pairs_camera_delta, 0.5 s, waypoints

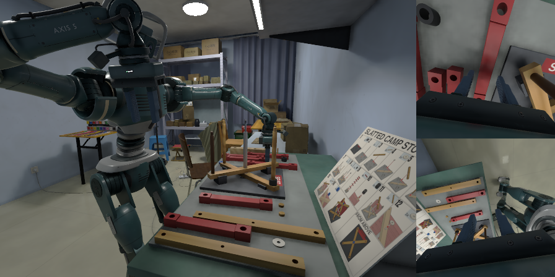R -151 -52 482, 7 92 38, -96 -4 28, 43. L 312 103 1054, 2 98 19, -31 19 -93, 50. Base. Camera 375, -3 -98 -19

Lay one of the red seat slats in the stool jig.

L: position x=+1 y=+34 z=+8 | base forward=+0 left=+0 turn_left=+0.0
